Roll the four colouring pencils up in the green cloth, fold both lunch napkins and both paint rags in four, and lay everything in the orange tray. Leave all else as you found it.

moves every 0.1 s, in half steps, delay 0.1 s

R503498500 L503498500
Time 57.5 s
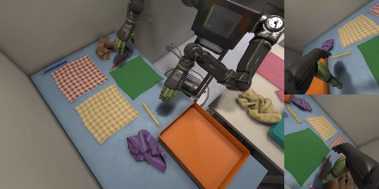C562 R489672420500600501441501420096t515488623i521606624m504606625r487607622l472604602e521576497 L544669348500600500559500581096t515512623i521394624m504394625r487393622l472396602e628653352

Lm500502500
Li498500500m500519499r500511501l500502501
Li496500500m500544485r500542494l502524507
Li495500500m502554462r502563467l506554496
Lm502540457r503550448l507560468
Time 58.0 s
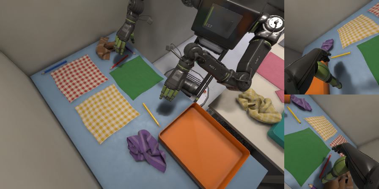C562 R489672420500600501440501420096t515488623i521606624m504606625r487607622l472604602e521576497 L544669348500600500559500581085t515512623i518395624m504429617r487424620l473412608e628653352

Li498500500m502517470l505537455
Ll501510465
Lm500501494l500500486
Lm500500495r500499495l500499494
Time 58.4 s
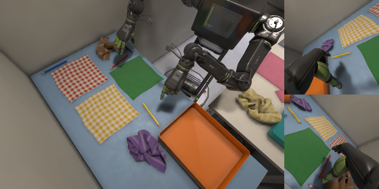C562 R489672420500600501440501420096t515488623i521606624m504606625r487607622l472604602e521576497 L544669348500600500559500581072t515512623i515395624m506457578r490461571l478462564e628653352

Rm500498500
Ri498500500m500481499r500489501l500498501 Lr500500498
Ri496500500m500456485r500458494l502476507 Lr500500499
Ri495500500m502445462r502437467l506446496
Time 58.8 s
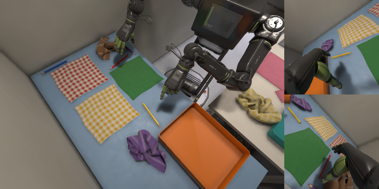C562 R489672420500600501440501420096t515488623i520606624m504593625r487599622l472602604e521576497 L544669348500600500559500581072t515512623i515394624m506457574r490460567l479461560e628653352

Rm502460457r503451448l507440468
Ri498500500m502484470l505463455
Rm501496487l501490465
Rm500499494l500500486
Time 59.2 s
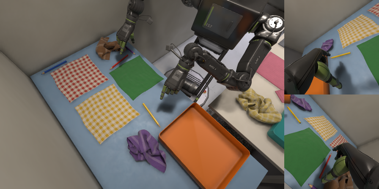C562 R489672420500600501440501420072t515488623i516605624m506544580r490540572l479538570e521576497 L544669348500600500559500581072t515512623i515394624m506457574r490460566l479461560e628653352

Rm500500496r500500495l500501494 Lt500499500i500501500
Rm500500497 L502500499t500488501i500511501
L499504496500502500500t500488501i500513501e503494495
L494510492500506500500t500487499i500515495e507486489
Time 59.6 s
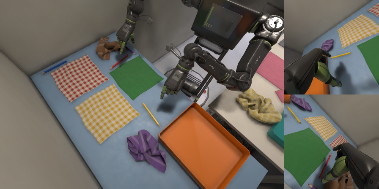C562 R489672420500600501440501420072t515488623i515606624m506544575r490540567l479539560e521576497 L544669348500600500559500581061t515505624i515402625m506457574r490460566l479461560e628653352

L491514486500508500500t500489493i500514487e506488492
L490516485500508500500t500487486i500513484e503498497
L489518483501506502500t501489485i501510489e501504502
L490518485501506502500t501489489i501510495
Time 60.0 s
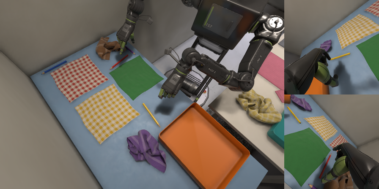C562 R489672420500600501440501420072t515488623i515606624m506543574r490540566l479539560e521576497 L541673345500600500564500577034t516488614i516422610m506457574r490460566l479461560e629651351

L489516486498508501500t501488495i501509499
L489518486498508501500t501493498
L489516486500508500500i500504500
L490516485500508500500i500502500
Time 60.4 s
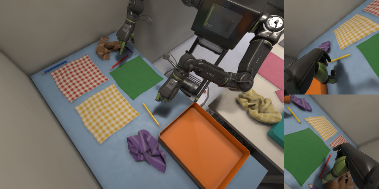C562 R489672420500600501440501420072t515488623i515606624m506543574r490540566l479539560e521576497 L538677341500600500568500573017t517477607i517432608m506457574r490460566l479461560e629652351

L490518485500508500500
L490518485500508500500t500497500
L489516486500508503500t499499500i500502499
L489516486500508503500t500495498i501506497m500500498r500499498l500500498
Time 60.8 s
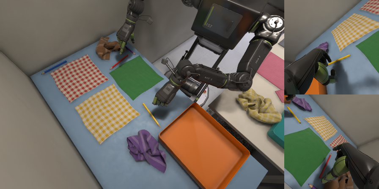C562 R489672420500600501440501420072t515488623i515606624m506543574r490540566l479539560e521576497 L535682338500600500572500569015t517475606i517433608m506457574r490460566l479461560e628652352

L490516485500506500500t500498499i500503499m500499500r500500499l501500500
L490518485500506500500t501495499i501504499m500500498r500500498l501500498
L489518486500508500500t500500501i499497501m500500502r500500501l500500501
L489518486500508500500t500501501
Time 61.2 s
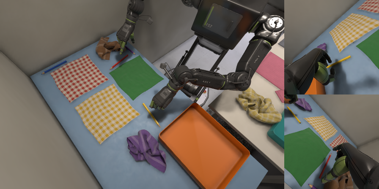C562 R489672420500600501440501420072t515488623i515606624m506543574r490540566l479539560e521576497 L532686335500600500576500565009t517471605i518437606m506457572r490460565l479461558e627653353

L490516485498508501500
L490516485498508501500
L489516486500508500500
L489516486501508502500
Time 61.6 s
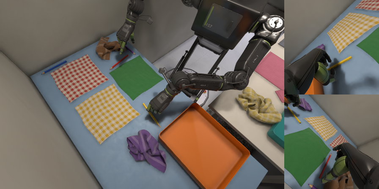C562 R489672420500600501440501420072t515488623i515606624m506543574r490540566l479539560e521576497 L529690331501600500580500560012t517472606i517434607m506457575r490460566l478461560e625653354

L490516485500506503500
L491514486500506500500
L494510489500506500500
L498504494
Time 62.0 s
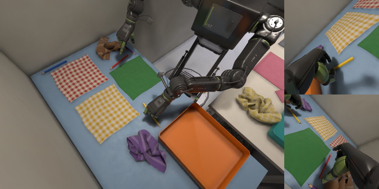C562 R489672420500600501440501420072t515488623i515606624m506543574r490540566l479539560e521576497 L527694328501600500583499556012t517472606i517434607m506457575r490460566l478461560e622652356

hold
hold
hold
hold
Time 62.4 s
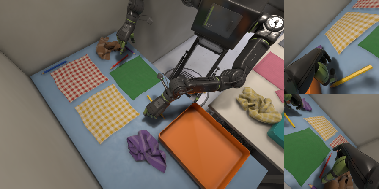C562 R489672420500600501440501420072t515488623i515606624m506543574r490540566l479539560e521576497 L526695328500600500583500555012t517472606i517434607m506457575r490460566l478461560e622652357

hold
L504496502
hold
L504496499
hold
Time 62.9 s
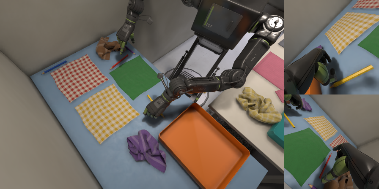C562 R489672420500600501440501420072t515488623i515606624m506543574r490540566l479539560e521576497 L526695328500600500583500555012t517472606i517434607m506457575r490460566l478461560e622652356

hold
L506500511
L513502523
L521506535
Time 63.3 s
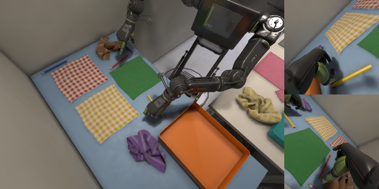C562 R489672420500600501440501420072t515488623i515606624m506543574r490540566l479539560e521576497 L527695329500600500584500555012t517472606i517434607m506457575r490460566l478461560e623653356

L524510542500502500500
L524514545e522520492
L521514542
L516514529
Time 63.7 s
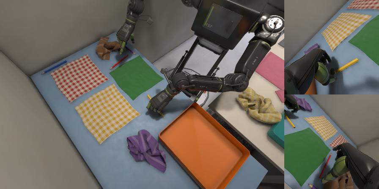C562 R489672420500600501441501420072t515488623i515606624m506543574r490540566l479539560e521576497 L532698338500600500584500554012t517472606i517434607m506457575r490460566l478461560e628658354

L508516516
L505518506
L504518502
L504518502
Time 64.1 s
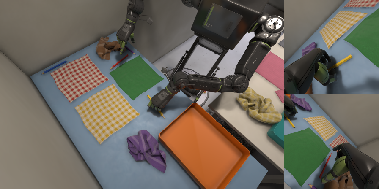C562 R489672420500600501440501420072t515488623i515606624m506543574r490540566l479539560e521576497 L533702341500600500584500554012t517472606i517434607m506457575r490460566l478461560e630661355

L503518500
L503514500
L503510500
hold
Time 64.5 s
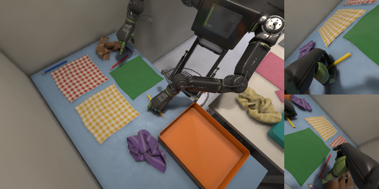C562 R489672420500600501440501420072t515488623i515606624m506543574r490540566l479539560e521576497 L533706341500600500584500554012t517472606i517434607m506457575r490460566l478461560e631663356

hold
hold
L501500502
L501504502
L503506500
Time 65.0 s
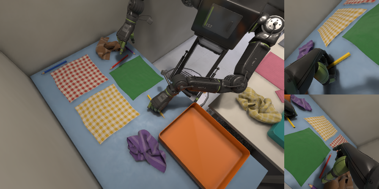C562 R489672420500600501440501420072t515488623i515606624m506543574r490540566l479539560e521576497 L533707341500600500584500554012t517472606i517434607m506457575r490460566l478461560e631663356

L503504500
L503504500
L503506500i500499501
hold
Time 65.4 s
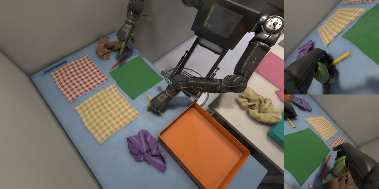C562 R490672420500600501440501420072t515488623i515606624m506543574r490540566l479539560e521576497 L533707341500600500584500554012t517473606i517434607m506457575r490460566l478461560e631663356

L503506500
hold
Li499499502
Lt500495501i500503502
L503504500i500504501
L503504500t500496500i500504501
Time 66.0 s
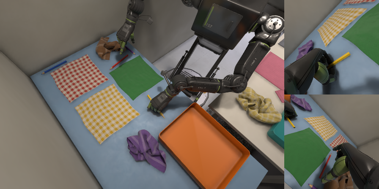C562 R489672420500600501440501420072t515488623i515606624m506543574r490540566l479539560e521576497 L533707341499600500584501554009t517470606i518435607m506457575r490460566l478461560e631663356

L504504502t500498500i500505501
hold
Lt500498500i500505500
Lt500498500i500505500
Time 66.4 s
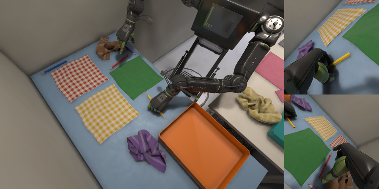C562 R489672420500600501440501420072t515488623i515606624m506543574r490540566l479539560e521576497 L533707341499600500584500554004t517467607i518440608m506457574r490460566l478461560e631663356

Lt500497500
Lt500500499i500501500m500500499
Lt501498498i501502498m500500497r500500498l501500498
Lr500500497
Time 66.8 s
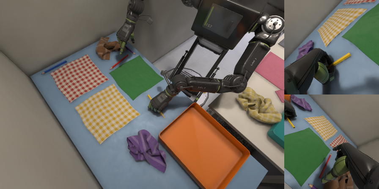C562 R489672420500600501440501420072t515488623i515606624m506543574r490540566l479539560e521576497 L533707341500600500584500554002t517466606i518442608m506457574r490460566l478461560e631663356

L504502502t501497498i501503499m500500497l501500497
L504494502t500497499i500503500m500500497r500500497
L503488500m500500497r500500497l500500498
L502482499m500500497r500500497l500500498
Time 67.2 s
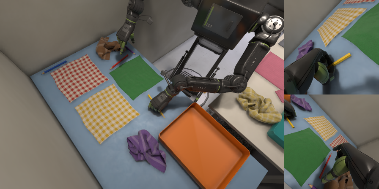C562 R489672420500600501440501420072t515488623i515606624m506543574r490540566l479539560e521576497 L533707341500600500584500554001t518465605i519443607m506457570r490460562l479461556e631663356

L503480500t500497499i500504499m500500497r500500497l500500498
L503478500m500500497l500499498
L503478500r500499498
L503480500t501496499i501504498m500499498l500499499
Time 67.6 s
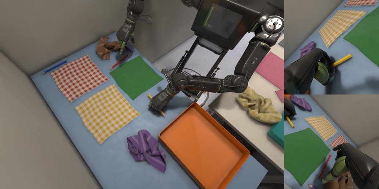C562 R489672420500600501440501420072t515488623i515606624m506543574r490540566l479539560e521576497 L533703341500600500584500554000t517465606i519444608m506457566r490460559l479460554e631662356

L503480500l500499499
L503480500r499499499
L503482500
L503488500
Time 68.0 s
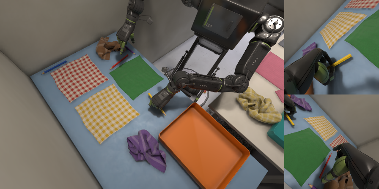C562 R489672420500600501440501420072t515488623i515606624m506543574r490540566l479539560e521576497 L533699341500600500584500554000t518465606i519444608m506456564r490458558l478459553e630661355

hold
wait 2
R503492500 L501494502
R503482500e500486500 L501482502e497480500
R503466500e497470500 L503466500e499462498
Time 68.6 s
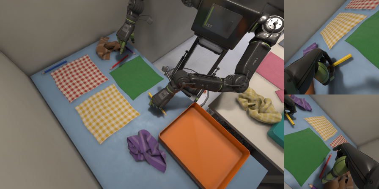C562 R489672420501600501440501420072t515488623i515606624m506543574r490540566l479539560e521575497 L533698341500600500584500554000t518465606i519444608m506456564r490458558l478459552e630660354

R503452500e502456499 L502452499e497454500
R503446500e506450495 L503448500e497454500
R503450500e505454496 L503450500e497456500
R503458500e499460498 L503456500e498460501
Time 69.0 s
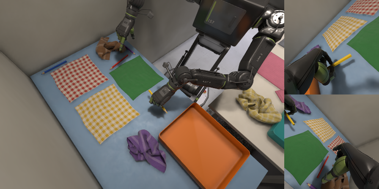C562 R489662420501600501440501420072t515488623i515606624m506543574r490540566l479539560e522566497 L533689341500600500584500554000t518465606i519444608m506456564r490458558l478459552e630651354

R503458500e499462498 L503460500e497460503
R503458500e499460498 L503460500e498460501
R503460500e497462500 L503460500e498460501
R504468502e490472500 L503468500e498464504
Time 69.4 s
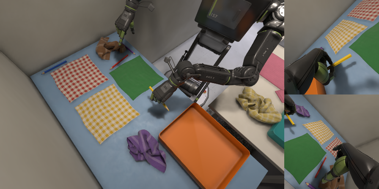C562 R489653420500600501440501420072t515488623i515606624m506543574r490540566l479539560e522557497 L533680341500600500584500554000t518465606i519444608m506456564r490458558l478459552e630642354

R504482502e488486502 L503482500e498478504
Re494498499
hold
hold
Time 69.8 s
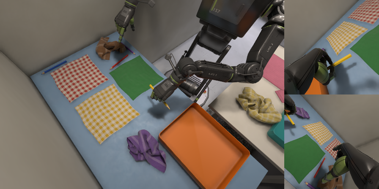C562 R489649420500600501441501420072t515488623i515606624m506543574r490540566l479539560e521553497 L533676341500600500584500554000t518465606i519444608m506456564r490458558l478459552e630637354

hold
hold
B505497505
L503498500 B514491515
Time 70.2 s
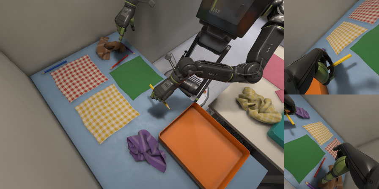C562 R489649420500600501440501420072t515488623i515606624m506543574r490540566l479539560e521553497 L533676341500600500584500554000t518465606i519444608m506456564r490458558l478459552e630637354

B526484527
R493504495 B536478538
B544473546
B549470551
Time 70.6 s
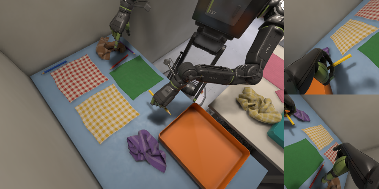C562 R482648406500600500447500415072t515488623i515606624m506543574r490540566l479539560e507553484 L532675330500600500580500561000t518465606i519444608m506456564r490458558l478459552e627637350

Lt500497499i501505497 B551470553
B549471551
B544474547
B537478539
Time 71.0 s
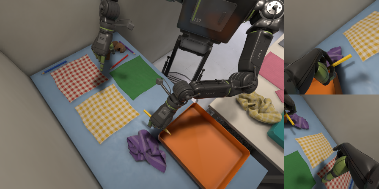C562 R467650371501600501461501408072t515488623i515606624m506543574r490540566l479539560e481553453 L528676304500600500569500572000t518465607i519444608m506456564r490458558l478459552e620637340

B528483529
B516490518
hold
hold
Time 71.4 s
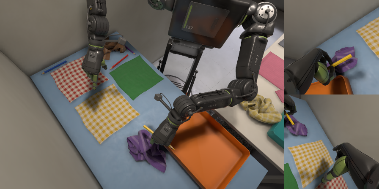C562 R462650349500600501470501405072t515488623i515606624m506543574r490540566l479539560e468553434 L529676289500600501562499579000t518465607i519444608m506456564r490458558l478459552e618637333

hold
hold
hold
hold
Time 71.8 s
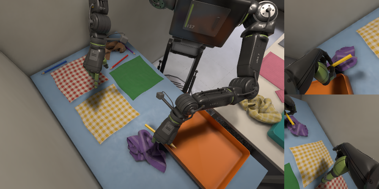C562 R464649351500600500470500405072t515488623i515606624m506543574r490540566l479539560e468553434 L531675290500600500562500579000t518465607i519444608m506456564r490458558l478459552e618637334

hold
hold
hold
hold
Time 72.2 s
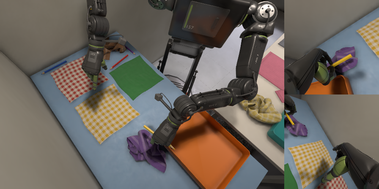C562 R463649350500600501470501405072t515488623i515606624m506543574r490540566l479539560e468553433 L530676289500600500562500579000t518465607i519444608m506456564r490458558l478459552e618637334

hold
hold
hold
hold
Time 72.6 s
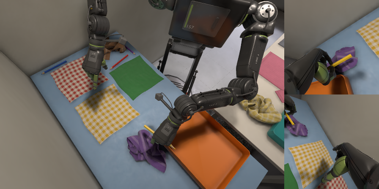C562 R463649350500600501470501405072t515488623i515606624m506543574r490540566l479539560e468553433 L530676290500600500562500579000t518465607i519444608m506456564r490458558l478459552e618637334

hold
hold
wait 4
R501498502
R498498501498500501500
